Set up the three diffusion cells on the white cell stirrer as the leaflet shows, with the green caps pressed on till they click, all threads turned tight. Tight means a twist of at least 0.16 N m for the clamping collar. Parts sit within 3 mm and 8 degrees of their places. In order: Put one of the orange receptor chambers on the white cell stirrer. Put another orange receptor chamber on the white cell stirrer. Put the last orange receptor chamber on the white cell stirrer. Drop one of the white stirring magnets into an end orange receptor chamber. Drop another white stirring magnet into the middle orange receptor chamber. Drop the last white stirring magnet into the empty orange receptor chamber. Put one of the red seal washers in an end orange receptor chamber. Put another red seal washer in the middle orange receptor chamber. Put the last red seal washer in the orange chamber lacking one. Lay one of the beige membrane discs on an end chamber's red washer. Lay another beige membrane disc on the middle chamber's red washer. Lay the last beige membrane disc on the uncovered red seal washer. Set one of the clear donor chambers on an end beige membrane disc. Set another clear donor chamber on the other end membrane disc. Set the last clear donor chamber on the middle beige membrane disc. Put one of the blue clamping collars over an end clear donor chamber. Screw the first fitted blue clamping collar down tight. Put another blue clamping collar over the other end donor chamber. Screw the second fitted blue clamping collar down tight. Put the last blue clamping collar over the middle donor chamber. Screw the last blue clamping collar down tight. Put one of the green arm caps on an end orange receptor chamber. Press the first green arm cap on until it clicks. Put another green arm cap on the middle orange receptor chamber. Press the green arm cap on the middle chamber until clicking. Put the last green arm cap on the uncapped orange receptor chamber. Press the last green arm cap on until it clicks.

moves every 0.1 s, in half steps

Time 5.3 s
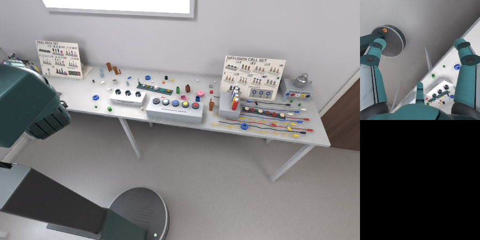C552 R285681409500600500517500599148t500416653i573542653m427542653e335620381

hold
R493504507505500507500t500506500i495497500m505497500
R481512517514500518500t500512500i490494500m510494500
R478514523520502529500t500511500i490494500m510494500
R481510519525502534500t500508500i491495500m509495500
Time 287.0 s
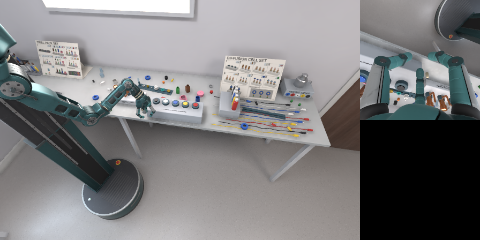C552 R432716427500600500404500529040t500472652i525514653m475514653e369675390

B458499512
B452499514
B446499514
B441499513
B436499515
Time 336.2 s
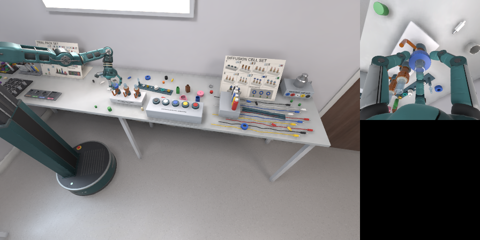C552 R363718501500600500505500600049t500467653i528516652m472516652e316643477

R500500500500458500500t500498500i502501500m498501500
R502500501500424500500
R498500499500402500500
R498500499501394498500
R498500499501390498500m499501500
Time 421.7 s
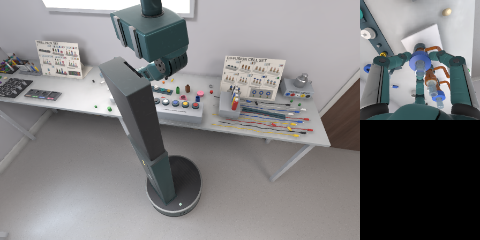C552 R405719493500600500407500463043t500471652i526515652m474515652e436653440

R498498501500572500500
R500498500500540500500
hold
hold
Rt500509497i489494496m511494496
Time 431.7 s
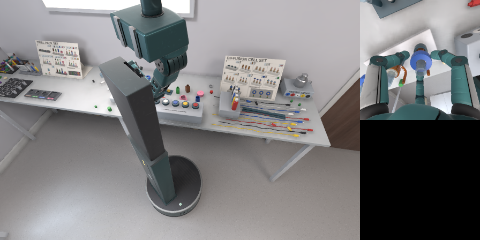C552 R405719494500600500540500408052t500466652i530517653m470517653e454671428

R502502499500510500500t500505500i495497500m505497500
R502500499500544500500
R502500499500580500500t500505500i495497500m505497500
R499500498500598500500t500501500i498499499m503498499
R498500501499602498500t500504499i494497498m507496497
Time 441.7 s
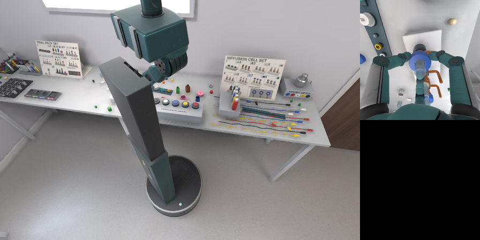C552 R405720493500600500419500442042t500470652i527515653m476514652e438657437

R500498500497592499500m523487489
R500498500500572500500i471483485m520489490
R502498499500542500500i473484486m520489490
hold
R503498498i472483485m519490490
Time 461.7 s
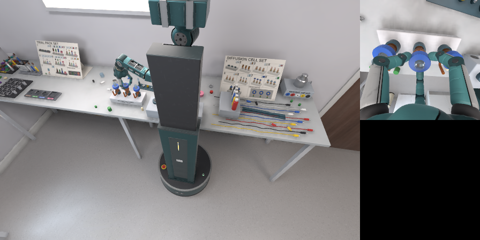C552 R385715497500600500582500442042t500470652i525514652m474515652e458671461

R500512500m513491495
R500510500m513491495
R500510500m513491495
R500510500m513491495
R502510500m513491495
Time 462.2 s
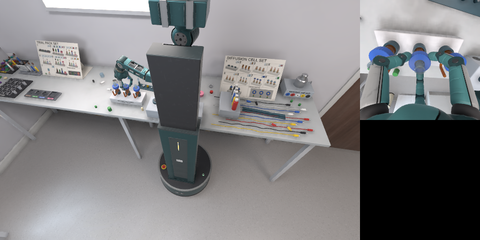C552 R385718497500600500582500442042t500470652i525514652m474515652e459672461

Rm513491495
R502504500m513491495
Rm513491495
Rm513491495
R500502500500508500500m512491495
R500500500500520500500i487493495m512491495
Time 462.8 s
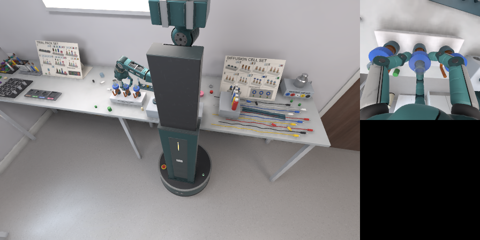C552 R385718497500600500580500441042t500470652i525514652m474515652e459672461

R502500500500544498500m512491495
R502500498500576498500i488493495m512491495
R500502498500598500500t500509497m512491495
R500500500500604500500m512491495
R500500500500604500500m512491495
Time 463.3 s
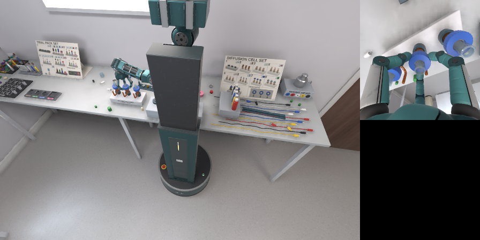C552 R385718497500600499527499404042t500470652i525514652m474515652e452668460

R498500500500604498500m512491495
R498500500500606498500m511491495
R498500500500606498500m511491495
R498500500502600500500m511492495
R498500502502592500500m511492495
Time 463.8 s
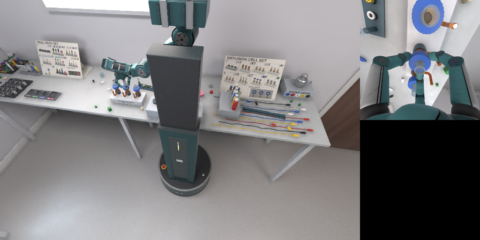C552 R385718497500600500440500420042t500470652i525514652m474515652e437654463

R498500502500582500500m511492495
R500500502500552500500m511492495
Rm511492496
Rm511492496
Rm511492496
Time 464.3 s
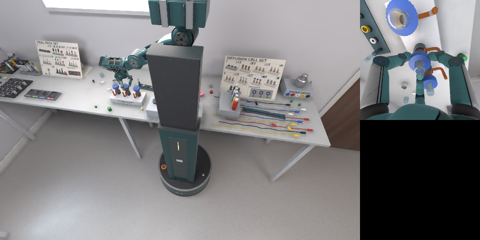C552 R384718497500600500414501449042t500470652i525514652m474515652e429643468

Rt500507498i491495497m509493497
R500500502500498500500t500502499i497498499m503498499
R500500502500496500500t500499500i501500500m499500500
R502500502500496500500t500499500
R502502500500496500500t500498500i501501500m499501500
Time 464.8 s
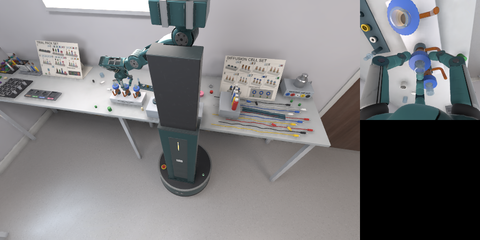C552 R384718497500600500415500447046t500469652i526515653m472516652e430644467

R500502500500494500500t500498500i502501500m498501500
R500500500500488500500t500498500i502501500m498501500
R500500500500456500500
R500500500500420500500m500500499
R502500498500398500500m501500500
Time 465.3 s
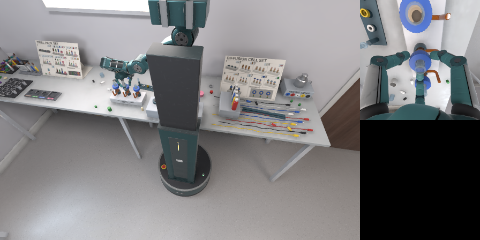C552 R384718498500600500435500424051t500466652i529517653m471517652e435652464

R502498498500392500500
R502500500500390500500
R502500500500390500500i501501500
R502502500500390500500t500499500m499500500
R502500500500390500500
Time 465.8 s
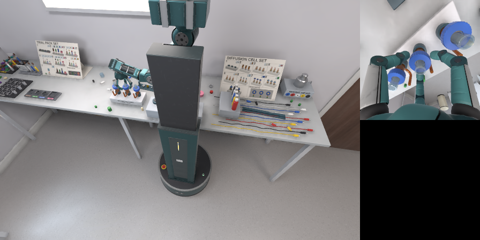C552 R385718497501600500526500404051t500466652i529517653m471517652e451668460

R502500502500390502500
R500500502500396502500
R500500502500430500500
R500500502500470500500
R500500500
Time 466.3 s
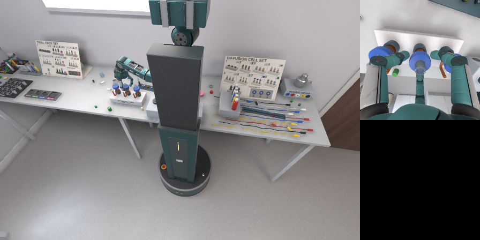C552 R384718498500600500583500444052t500466652i530517653m470517652e458672461

hold
hold
hold
R502500500500502500500t500505500i495497500m504498500
R502500500500512500500
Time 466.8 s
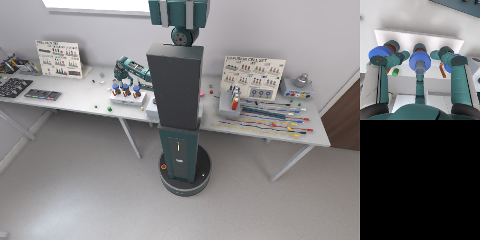C552 R385718498500600500583500443050t500467652i529517653m471517652e459672461

R500500500500548500500t500505500i495497500m504498500
R500500500500586500500t500499500i498499500m499500500
R500502498500606498500t500504499i495497498m505497499
R498500500500612498500t500508497i490494496m510494496
R498500500502614500500t500511497i488493495m514492495
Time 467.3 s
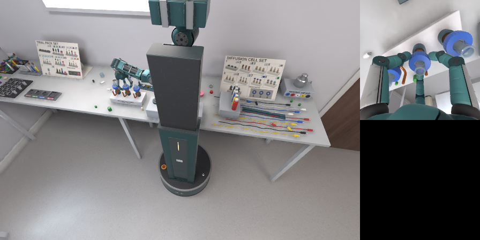C552 R385718497501600499526499403044t500470652i525515652m473516652e451668460

R498500502502612500500t500510497i488493495
R498500502502612500500
R498500502500610500500
R498498502500604500500
R498500502500594500500
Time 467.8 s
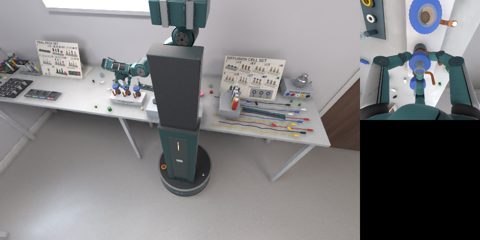C552 R385718497500600500435500424043t500470652i525514652m473515652e435653464

R500500502500572500500
R500498502498538500500
hold
hold
hold
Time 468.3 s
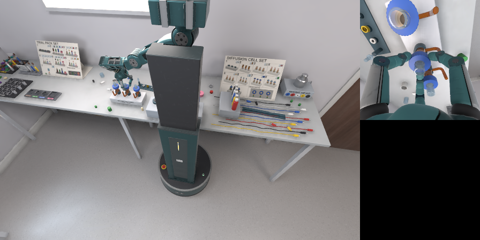C552 R385718497501600500414500449043t500470652i525514652m473515652e429642468

R500500500500498500500t500505498i494497498m506496498
R500500500500496500500t500501500i499500500m501500500
R500500500502496500500t500499500i501500500m499500500
R500500500502496500500t500498500i501501500m499501500
R500500500500494500500t500498500i502501500m498501500
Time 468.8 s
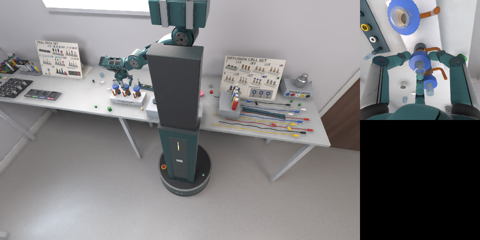C552 R384718498500600500415501447047t500468653i527515652m472516653e430643467

R502500500500488500500t500497500i502501500m498501500
R500502500500456500500t500498500
R500502498498420500500
R502500498498398500500
R504498498500392502500
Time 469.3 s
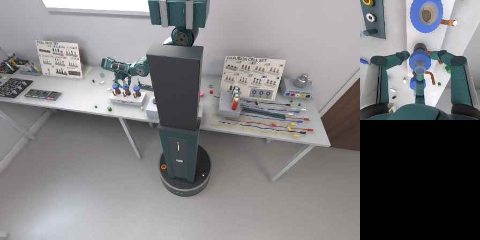C552 R384718497501600499451499413052t500466653i529517652m470517653e438656463

R502500500500390502500
R502500500500390500500i501501500
R500500502502390500500
R500500500500390502500
R502500500500390500500
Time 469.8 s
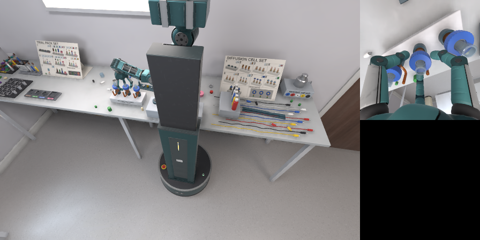C552 R384718497501600499545499411052t500466653i530517652m470517653e454669460

R502500502500396500500
R502500502500430502500
R500498502500470502500t500499500
R500500500
hold
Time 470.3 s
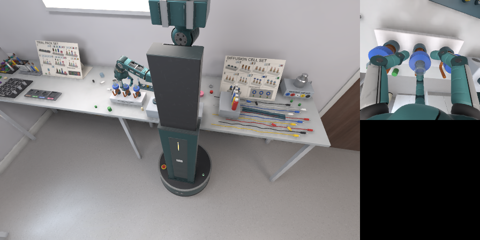C552 R384718498500600500583500444053t500465653i530517652m470517653e459672461

Rt500503500i498499500m502499500
R502500500500502500500t500505500i496497500m505497500
R502500500500510500500t500505500
R502500500500544500500t500505500i496497500m502499500
R500502500500582498500t500502499i497498499m504498499
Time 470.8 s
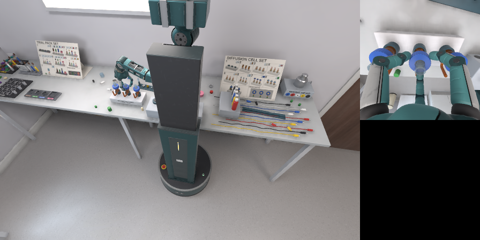C552 R385718498500600500575500434046t500469653i527515653m472516653e458671461

R498502498500606498500t500506497i493496497m509495496
R498500498502612500500t500509496i489494495m514492494
R498500500502612500500t500510496i488493495
R498500502502612500500t500510497
R500498502500612500500
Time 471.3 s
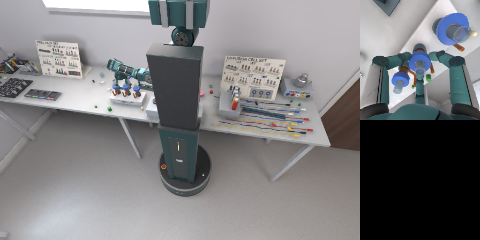C552 R385719497500600500489500401043t500470652i525515652m473515652e446663460

R500498502500612500500
R498498502500606500500
R498498502500596498500
R500498502500574498500
R500498502500540500500
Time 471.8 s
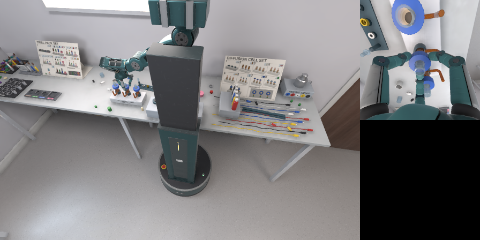C552 R385719497501600500417501444043t500470652i525515652m473515652e430644467

hold
R500498500500502502500
hold
hold
R500500502
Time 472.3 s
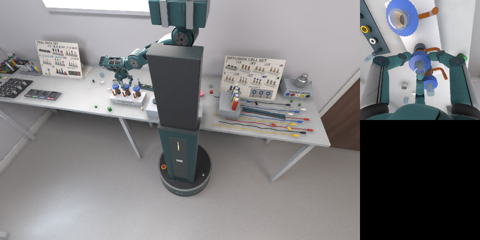C552 R385718497500600500414500449043t500470652i525515652m473515652e429643468

Rt500505498i494497498m507496498
R500500502500498500500t500501500i499500500m501500500
R500500500500496500500t500499500i501500500m499500500
R500500500500494500500t500499500i501501500m499501500
Rt500498500i501501500m499501500
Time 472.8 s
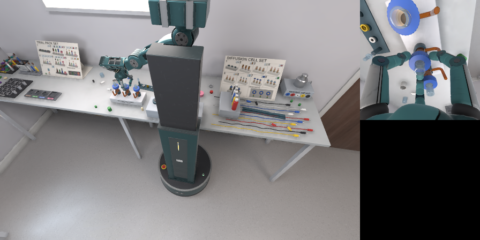C552 R384718498500600499415500447047t500468652i527516652m472516653e430643468

R502500500500496500500t500498500i502501500m498501500
R500500500500478500500
R500500500500442500500m500500499
R500500498500412500500
R504500498502396500500
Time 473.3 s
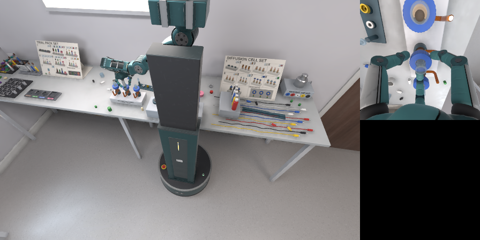C552 R384718498500600499440500420051t500466652i529517652m471517652e436653464

R502500498500392500500
R502500500500392500500
R500500502500390502500t500499500m499500501
R502500500500390502500i501500500
R502500500500390500500
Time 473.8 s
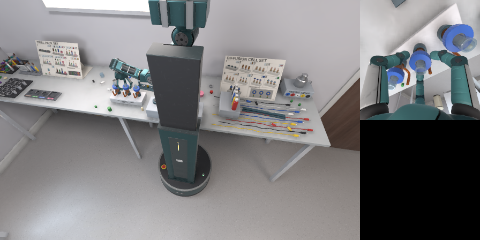C552 R384718497500600499532499405052t500466652i529517652m470517652e452668460

R502500502500392500500
R500500502500404502500
R500500502500442502500
hold
hold
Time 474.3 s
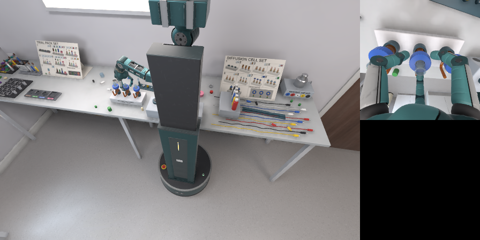C552 R384718498500600500583500444052t500466652i530517652m470517653e458672462

R500500500500500500500
hold
hold
R502500500500502500500t500504500i497498500m504498500
R502500500500512500500t500505500i496498500m505497500
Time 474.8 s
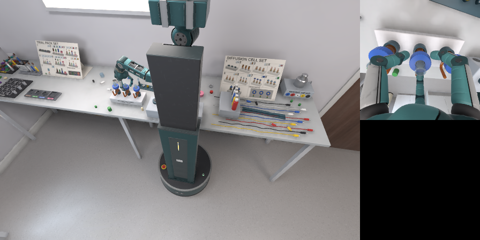C552 R384718498500600500582500443051t500466652i529517652m471517653e459672462

R502500498500548498500t500505500m505497500
R500500498500586498500t500505500i496498500m500500499
R498500498500606500500t500500499i496498500m500500499
R498500500502612500500t500504499i496498499m506496498
R498500502502612500500t500508497i492495496m512493496
